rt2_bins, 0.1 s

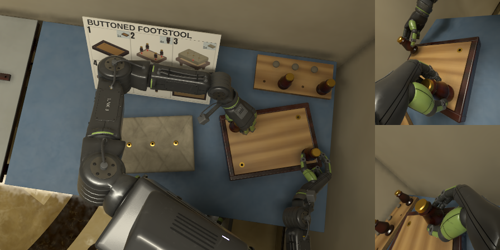R 444 -237 86, 70 60 -40, 62 -78 -9, 35, tips 15 21 124, 24 71 125, 7 71 125, -10 43 56, -22 42 51. L 396 26 83, -1 0 -100, 6 100 0, 37, tips 15 -22 124, 21 -74 126, 4 -73 125, -12 -67 122, -28 -70 109. Base. Camera 129 47 1236, 15 10 -98, 55 -83 0

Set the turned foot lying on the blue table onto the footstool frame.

0 128 128 127 128 128 128 201 128 128 128 128 128 128 128 128 128 128 128 128 128 128 128 128 128 128 128 128 128 196 128 128 128 128 128 128 128 128 128 128 128 128 128 128 128 128 128 128
